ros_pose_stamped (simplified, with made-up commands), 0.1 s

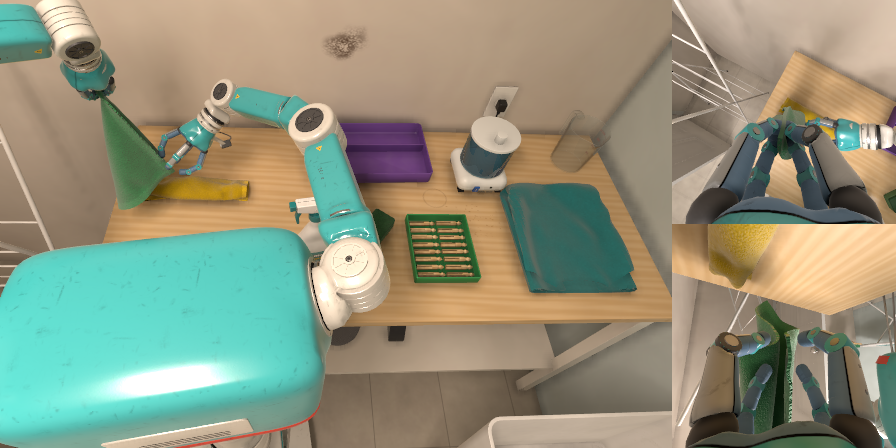R 513 59 179, -29 74 -61, -82 13 56, 44, tips 0 -29 123, 28 0 123, 0 29 123, -29 0 123. L 511 147 409, 47 18 -87, 82 -45 35, 1, tips 0 5 124, 7 0 123, 0 -9 126, -7 0 126. Base. Camera -244 -152 992, 54 -15 -83, -18 -98 7
right_pose: {position: {x: 0.5131, y: 0.0588, z: 0.1793}, orientation: {x: -0.496, y: 0.748, z: 0.433, w: 0.090}}
right_gripper: {position: 0.0442}
right_thumb: {thumb_x: 0.0000, thumb_y: -0.0286, thumb_z: 0.1232}
right_index: {index_x: 0.0285, index_y: 0.0000, index_z: 0.1227}
right_middle: {middle_x: 0.0000, middle_y: 0.0290, middle_z: 0.1228}
right_ring: {ring_x: -0.0292, ring_y: 0.0000, ring_z: 0.1229}
left_pose: {position: {x: 0.5108, y: 0.1471, z: 0.4086}, orientation: {x: 0.814, y: 0.520, z: 0.252, w: 0.053}}
left_gripper: {position: 0.0008}
left_thumb: {thumb_x: 0.0000, thumb_y: 0.0052, thumb_z: 0.1240}
left_index: {index_x: 0.0068, index_y: 0.0000, index_z: 0.1233}
left_middle: {middle_x: 0.0000, middle_y: -0.0090, middle_z: 0.1261}
left_ring: {ring_x: -0.0072, ring_y: 0.0000, ring_z: 0.1261}
base: {forward: 0.0000, left: 0.0000, turn_left: 0.000}

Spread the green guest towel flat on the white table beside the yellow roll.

right_pose: {position: {x: 0.5078, y: 0.0725, z: 0.1696}, orientation: {x: -0.495, y: 0.748, z: 0.432, w: 0.092}}
right_index: {index_x: 0.0288, index_y: 0.0000, index_z: 0.1225}
right_middle: {middle_x: 0.0000, middle_y: 0.0298, middle_z: 0.1229}
right_ring: {ring_x: -0.0288, ring_y: 0.0000, ring_z: 0.1228}
left_pose: {position: {x: 0.5110, y: 0.1472, z: 0.4087}, orientation: {x: 0.814, y: 0.520, z: 0.252, w: 0.053}}
left_gripper: {position: 0.0000}
left_thumb: {thumb_x: 0.0000, thumb_y: -0.0235, thumb_z: 0.1005}
left_index: {index_x: -0.0281, index_y: 0.0000, index_z: 0.0890}
left_middle: {middle_x: 0.0000, middle_y: 0.0344, middle_z: 0.0864}
left_ring: {ring_x: 0.0338, ring_y: 0.0000, ring_z: 0.0861}
base: {forward: -0.0002, left: 0.0000, turn_left: 0.000}
